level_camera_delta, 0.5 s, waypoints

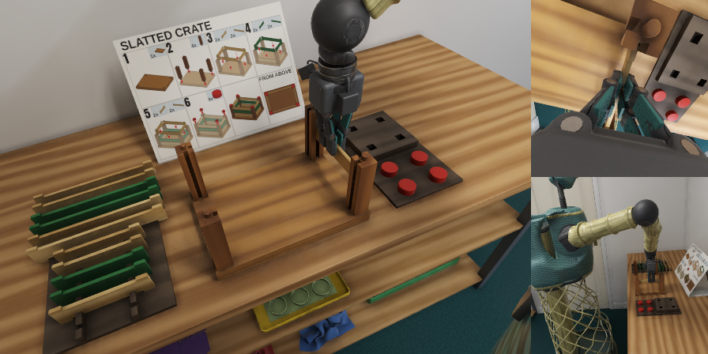R 95 437 524, 0 100 0, 93 0 38, 6. Base. Camera 1361, -6 71 70, 100 9 0

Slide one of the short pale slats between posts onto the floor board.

R500561500500500500494 B500500500
